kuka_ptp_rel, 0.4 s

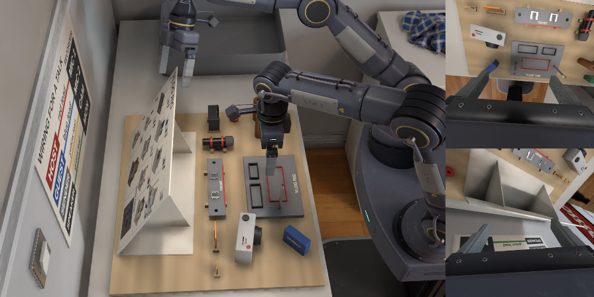R joints 0 48 -9 34 16 87 144, 667 -218 316, 20 46 -86, -52 80 30, 110. L joints -38 35 -5 83 -14 75 39, 447 -5 259, 0 0 -100, 0 -100 0, 110. Torso joints 512. Base. Camera 596 826 1263, -3 -64 -77, -100 5 0

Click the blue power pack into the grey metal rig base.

R: PTP_REL {A1 0.23, A2 2.53, A3 0.04, A4 -1.28, A5 0.31, A6 -1.69, A7 0.64}
